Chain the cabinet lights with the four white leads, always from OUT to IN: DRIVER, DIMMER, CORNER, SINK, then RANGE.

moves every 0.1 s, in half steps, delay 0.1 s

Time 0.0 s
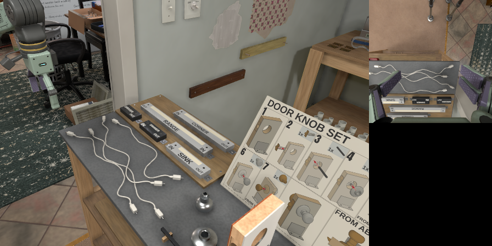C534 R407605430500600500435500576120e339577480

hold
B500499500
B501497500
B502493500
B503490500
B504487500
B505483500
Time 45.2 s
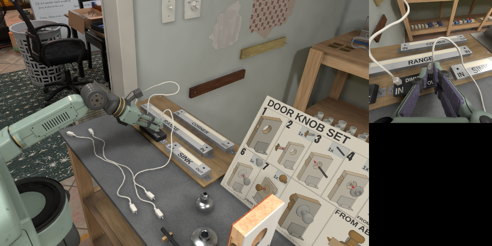C534 R482644459572560534543500410012e370634385

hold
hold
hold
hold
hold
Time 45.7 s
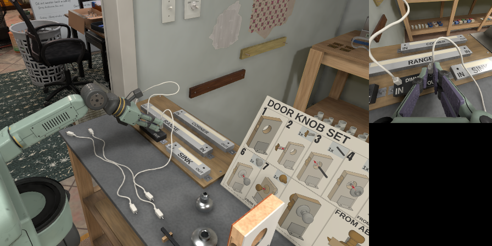C534 R482644459572560534543500410012e370634385

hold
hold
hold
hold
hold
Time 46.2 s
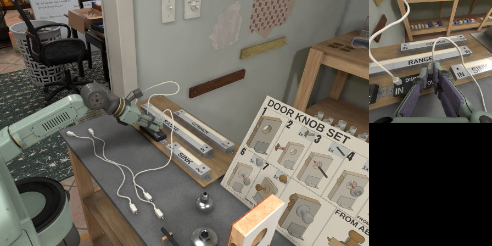C534 R482644459572560534543500410012e370634385

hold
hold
R500508498
R500516498
R500520500
R500518500
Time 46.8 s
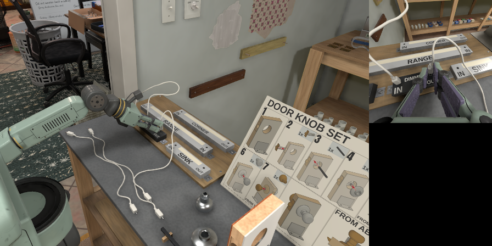C534 R482646459572560534543500410012e370635385

R500520500
R500526498
R500534500
R500538500
R502532500
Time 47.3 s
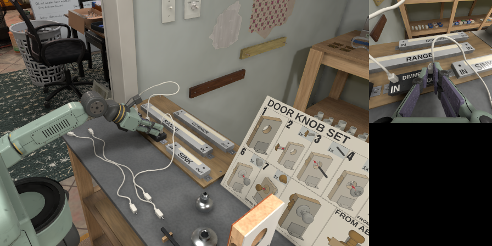C534 R482649459573558535543500410012e369639383

hold
R502530500
hold
R502528500
R502518500
R500508500
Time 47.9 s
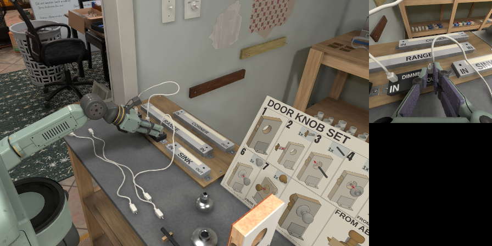C534 R482650459574557536543501410012e369640383

R500502500
R500498500
hold
hold
R500498500500500502512
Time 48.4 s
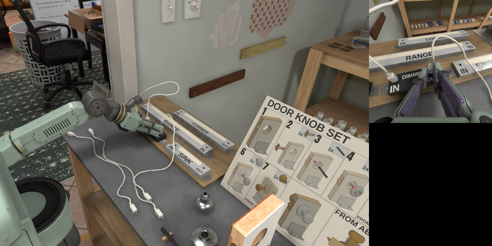C534 R482650459572560534543500410012e369637384

hold
hold
hold
hold
hold
R497498497
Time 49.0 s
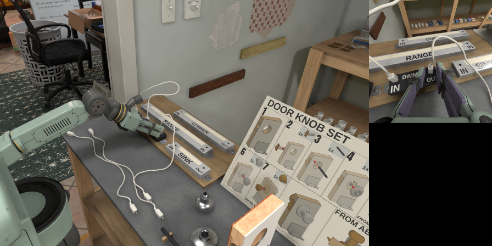C534 R482649459572560534543500410024e370637384

R491494496
R486488491500498500500
R481482486497494503500
R476476479496486507500
R477472475493476515500
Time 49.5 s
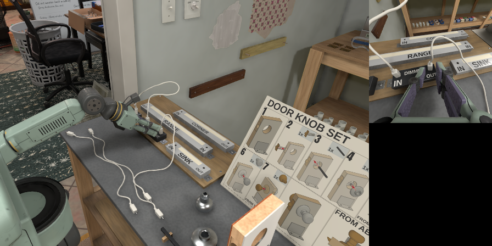C534 R478646457570562536546500411024e368635382

R484476470488470518500
R491480465486468517500
R496486460486468517500
R503490458486468517500
R509494459485468515500
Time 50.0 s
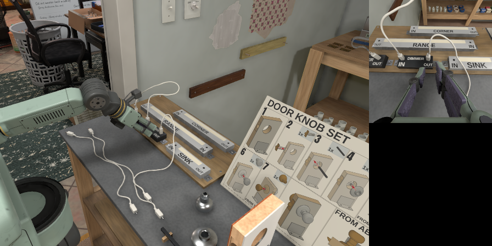C534 R475641448548575545568500427024e366615381

R511496457483466515500
R509496459481468514500
R509496459481468512500
R507498459479466510500
R507498459479468510500e543470530
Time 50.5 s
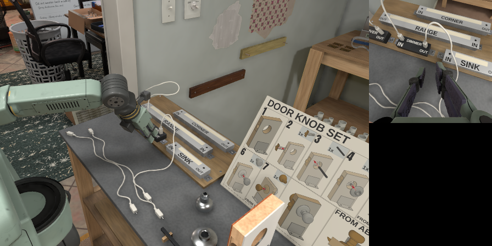C534 R477640438527586544585500447024e375596385

R508498461479468510500e543490538
R508498461478468508500e542506542
R508500461478468508500e541506537
R506500460478468506500e535494526
R506500460478468506500e533482517
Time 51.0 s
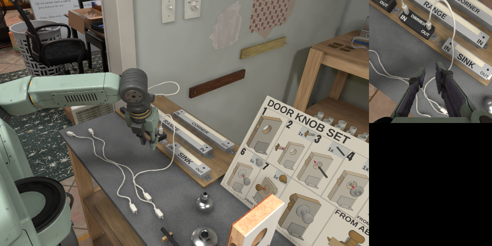C534 R480639426507595530597500477024e386593394

R506498462477466503500
R506500462477468501500
R504502462478468499500
R504504460478468499500
R504504462478466497500
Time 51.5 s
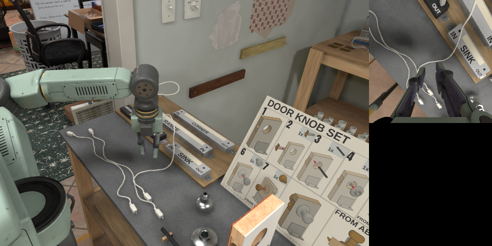C534 R481639416499599511600500507024e392589397

R504506462478468495500
R504508464477468495500
R504512464477468493500
R502514464479466492500
R502516464479468492500
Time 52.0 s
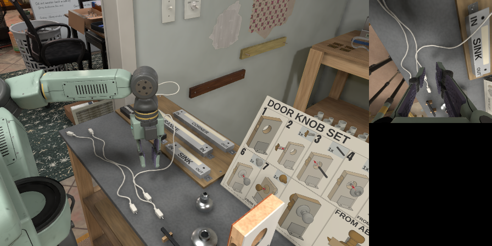C534 R482642406503600492593500536024e392589397

R501518465480468490500
R501522467480468488500
R500524469482468488500
R499522475482468488500
R500520482484470486500
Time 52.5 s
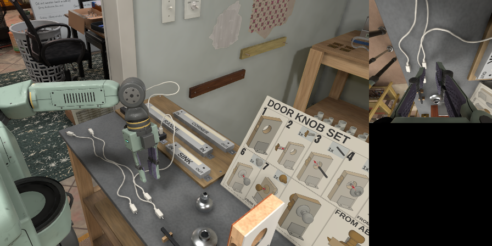C534 R482647397518596478578500562024e384595393

R498514489488476487500
R499510494491484492500
R498504498495492495500
R500502498
hold
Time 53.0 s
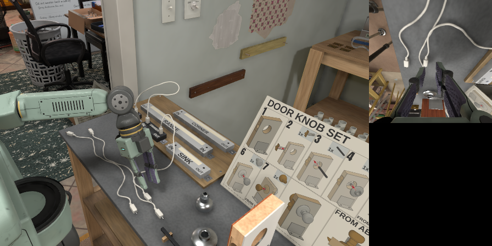C534 R482650395529592473567500574024e377600389

hold
hold
R495506497495506495500
R491512494488510487500
R489518494483512484500
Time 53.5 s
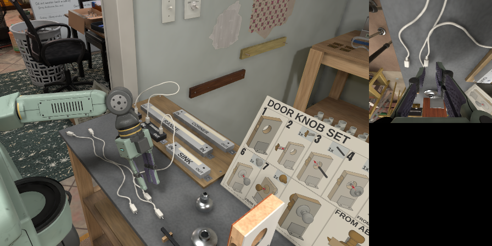C534 R482650395530591472569500573024e376602389

R489522494483514484500e485570501
R491528496485514485500
R496528499484514486500
R498522500
R500514500497504497500
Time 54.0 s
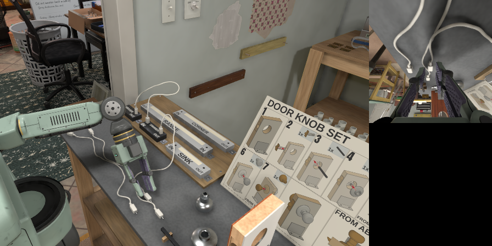C534 R479657394538580454577500563024e372618389

hold
hold
hold
R500502500500500500476
hold
hold
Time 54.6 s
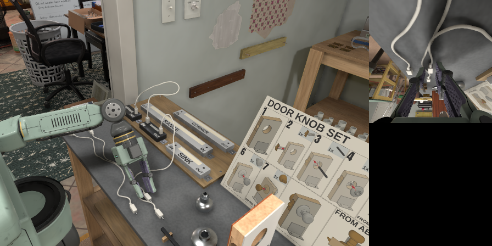C534 R479658394538580453578499563021e373620389

hold
hold
hold
hold
hold
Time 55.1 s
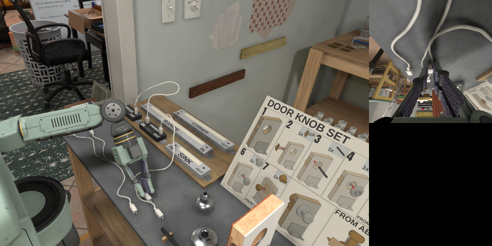C534 R479658394538580453578499563012e373621389

hold
hold
R502488509502502502500
R506472520505504505500
R511450535514510511500
R514438548521518515500
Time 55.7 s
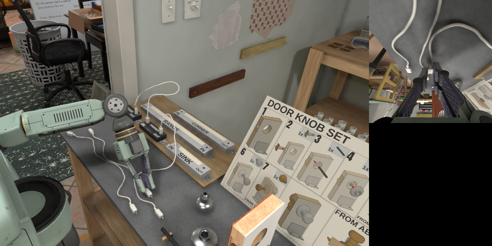C534 R480654396535582454579500561012e374618391

R518430559527522518500
R520434561527522518500
R521440566529520516500
R520444570530520514500
R519452574530522514500
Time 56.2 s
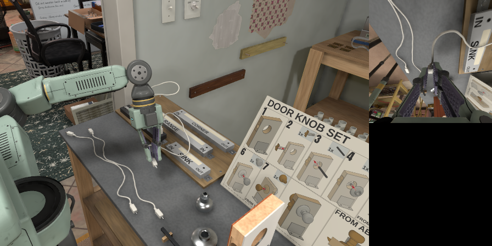C534 R485637412515595471589500545012e391598400

R521458576530522513500
R520466578532522511500
R519470582532520511500
R521478584533520509500
R521486584533522507500
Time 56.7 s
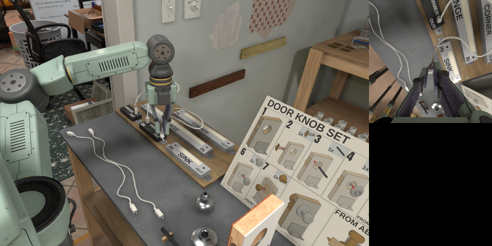C534 R490627432501600496596501527012e406587404

R521492586534522505500
R519498586534520505500
R520502588534522503500e519506508
R518506588534522503500e513526515
R517512585535522501500e506540520
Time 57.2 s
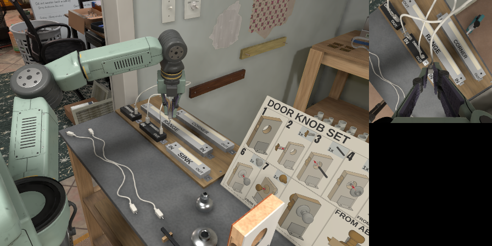C534 R496625455498597525600500508012e415584405

R518514588535522499500e501536516
R519520586535522499500
R517526583533522497500
R517532583534522495500
R515538583534522493500
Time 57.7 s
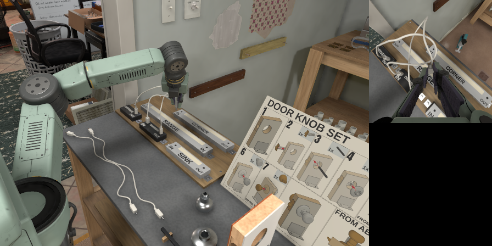C534 R501629477506585552599501488012e416592409

R512546576534522493500
R511550566532522493500
R508548551531522490500
R505542536529520490500
R502530521520516492500
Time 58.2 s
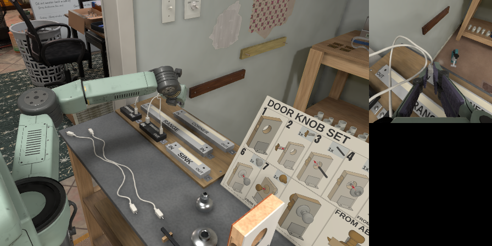C534 R504639493520569570596501472012e410603411

R500520508511510494500
hold
R500504500
hold
hold
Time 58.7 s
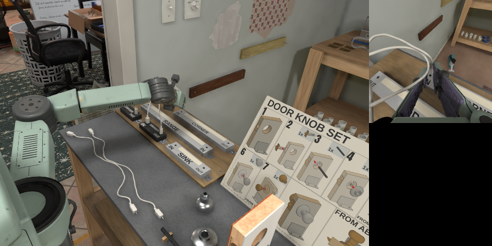C534 R504643496529560574593500464012e405609410

hold
hold
hold
hold
R500510502
R498518502
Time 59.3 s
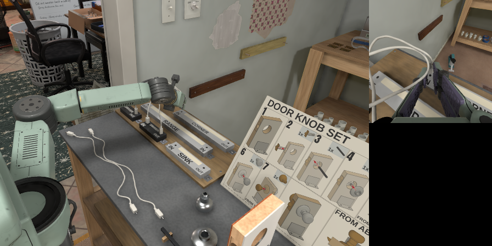C534 R504643496529560574593500464012e406609410

R498522502
R500518500
R500520500
R500526500
R500534500
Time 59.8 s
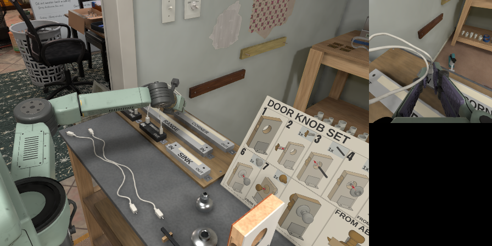C534 R504648496529560575593500464012e405612411

R500538500
R500530502
R500530502
hold
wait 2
R500518502
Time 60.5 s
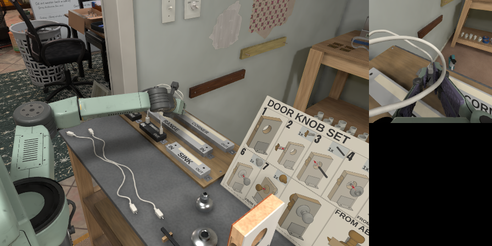C534 R504650496529558576593500464012e405614411

R500508502
R500502502
R500498502
hold
hold
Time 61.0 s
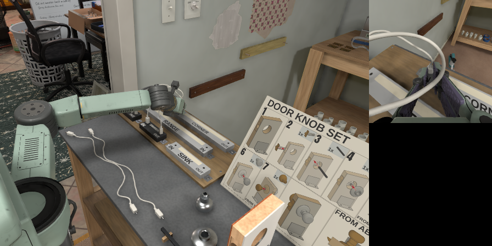C534 R504650496529560575593500464012e405613411

hold
R500498500502500500512
hold
hold
hold
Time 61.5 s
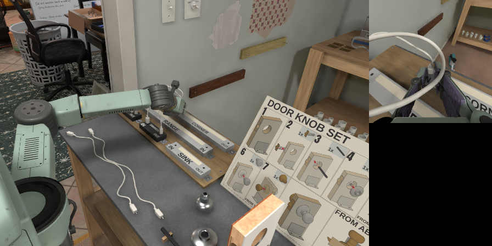C534 R504649496528560575593500464021e405613411

R500500498
R498494491
R494488482
R492478470
R493470458
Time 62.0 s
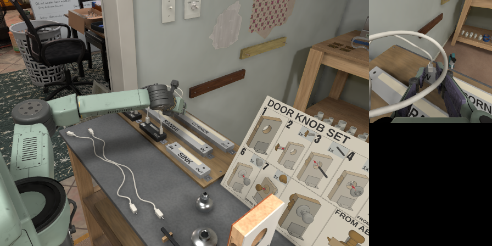C534 R503648494529560575593500464024e404612410

R496466450e483468486
R503468449498502500500
R507470448493508503500
R511472449489516504500
R504468452486524507500
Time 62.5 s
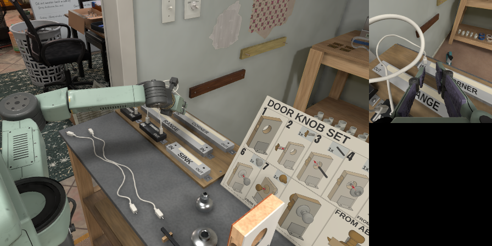C534 R503639481531562572592500461024e399605407

R494466454484530509500
R478464459481534510500
R468464467481534512500
R458464475483534513500
R453468480485534513500
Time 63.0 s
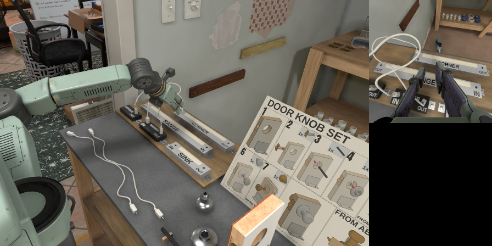C534 R499630470542575552578500437024e393600402

R448474487485534513500
R445478490485534515500
R442484496486534517500
R441488498488534518500
R439492499488534518500
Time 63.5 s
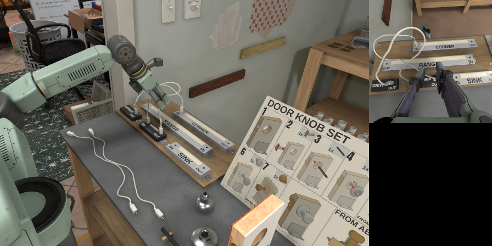C534 R485624467543586529555500417024e389600399

R440496502490534518500
R440498504492534521500
R440500504493532521500
R440502504493532521500
R440502504493532521500
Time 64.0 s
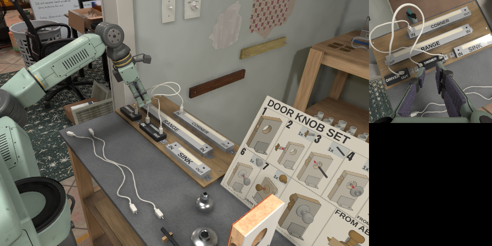C534 R469623467534594510527500404024e390599400

R442504504495534522500
R442506504498534520500
R444506504500532520500
R442508504502532521500
R442512504501532523500
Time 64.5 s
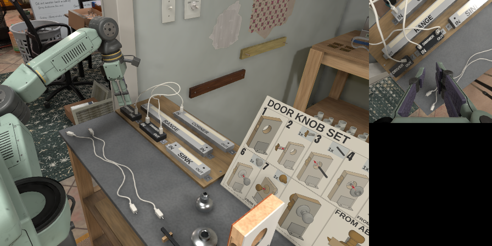C534 R455624468519598500500500400024e393597401

R442516504501532523500
R444516504504534521500
R446520503506534520500
R447524501506534520500
R449528499508532520500
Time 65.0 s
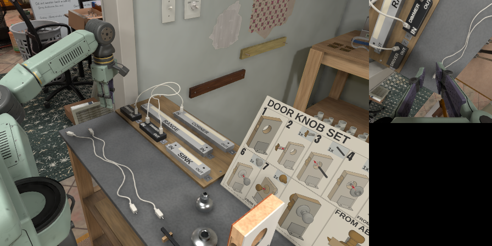C534 R439629469499600501467500405024e391596399

R451534498508532520500
R453538498510532519500
R458544497511534517500
R462546498511534517500
R468548495513532517500
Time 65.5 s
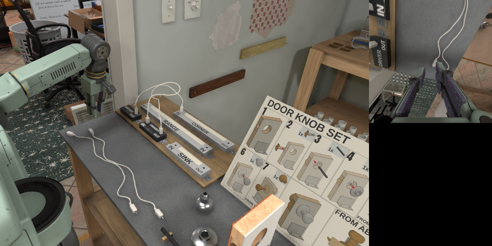C534 R427639468484598512441500420024e382598393

R475548495513532515500
R481542494514532513500
R486534497512528511500
R492520498510520508500
R497510497505512503500
